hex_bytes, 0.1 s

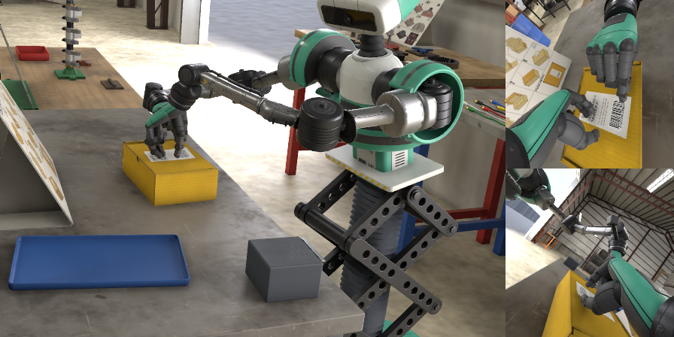R -132 583 1804, 30 69 -66, 29 -72 -62, 7, tips 15 30 124, 16 62 126, 7 43 73, -10 40 66, -21 38 59. L -156 591 1716, 18 98 -7, 90 -19 -38, 30, tips 14 -25 124, 24 -69 125, 6 -70 125, -10 -40 66, -21 -39 60. Base. Camera 688, 3 34 94, 100 -9 0

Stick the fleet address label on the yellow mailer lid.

76E7C479E800800800D0880080080080080080080180C80B800800800800800800800800800800800800A79800800800800800800800800800800800800800800800800800800
